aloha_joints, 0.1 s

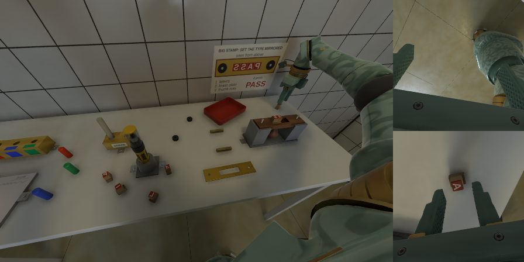R joints 108 78 -84 53 -131 115 114, 483 -685 834, 1 1 -100, 6 -100 -1, 36. L joints 148 -13 65 95 -16 149 18, 342 455 1149, 0 0 -100, 0 -100 0, 110. Torso joints 146. Base. Head -31 45. Camera 230 -42 1177, 60 -37 -71, -52 -85 0
[2.575, -0.219, 1.137, 1.661, -0.282, 2.607, 0.307, 1.00, 1.889, 1.354, -1.466, 0.925, -2.281, 2.002, 1.990, 0.32, 0.146, 0.000, 0.000, 0.000, -0.548, 0.791]

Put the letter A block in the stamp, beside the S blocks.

[2.575, -0.219, 1.137, 1.661, -0.283, 2.607, 0.307, 1.00, 1.865, 1.357, -1.462, 0.927, -2.261, 1.978, 2.002, 0.32, 0.146, 0.000, 0.000, 0.000, -0.547, 0.791]
